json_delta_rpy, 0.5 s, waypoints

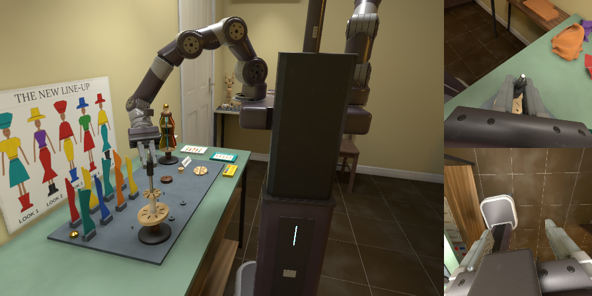R 303 -279 350, 0 0 -100, 0 -100 0, 94. L -270 486 281, -67 -38 -64, -49 87 0, 20. Base. Camera -1003 197 621, 93 8 -35, 10 -99 2

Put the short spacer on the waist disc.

{"right": {"position": {"x": -0.2, "y": 0.2, "z": 0.1}, "rotation": {"roll": 0.0, "pitch": 0.1, "yaw": 0.0}}, "left": {"position": {"x": 0.2, "y": 0.8, "z": -62.0}, "rotation": {"roll": 0.3, "pitch": -0.1, "yaw": -1.2}, "grip": 0.00}, "base": {"forward": 0.2, "left": -0.7, "turn_left": 0.0}}
